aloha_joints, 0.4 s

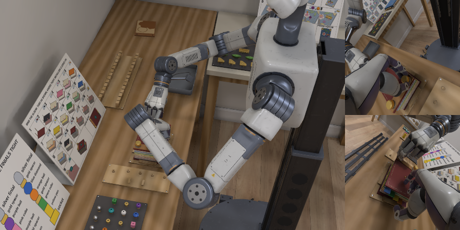R joints 37 36 -56 105 77 -58 -37, 449 -24 70, 1 17 -98, 9 98 18, 41, tips 15 8 117, 15 86 118, 6 43 74, -10 40 66, -21 39 60. L joints 32 33 -37 105 83 -98 -70, 416 124 91, 1 0 -100, 49 87 0, 14, tips 16 -31 124, 24 -60 126, 7 -60 125, -10 -43 56, -22 -41 51. Torso joints 735. Base. Camera 230 1342 1325, 9 -75 -66, -98 -17 6
[0.555, 0.573, -0.639, 1.825, 1.443, -1.707, -1.216, 0.15, 0.016, -0.031, 0.124, 0.024, -0.060, 0.126, 0.007, -0.060, 0.125, -0.010, -0.043, 0.056, -0.022, -0.041, 0.051, 0.652, 0.625, -0.975, 1.839, 1.341, -1.006, -0.647, 0.43, 0.015, 0.008, 0.117, 0.015, 0.086, 0.118, 0.006, 0.043, 0.074, -0.010, 0.040, 0.066, -0.021, 0.039, 0.060, 0.735, 0.000, 0.000, 0.000]

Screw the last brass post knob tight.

[0.606, 0.624, -0.720, 1.825, 1.493, -1.643, -1.206, 0.21, 0.016, -0.027, 0.124, 0.024, -0.064, 0.126, 0.007, -0.064, 0.125, -0.010, -0.043, 0.056, -0.021, -0.041, 0.052, 0.653, 0.625, -0.975, 1.841, 1.340, -1.006, -0.644, 0.43, 0.015, 0.009, 0.118, 0.015, 0.086, 0.118, 0.006, 0.043, 0.074, -0.010, 0.040, 0.066, -0.021, 0.039, 0.060, 0.735, 0.000, 0.000, 0.000]
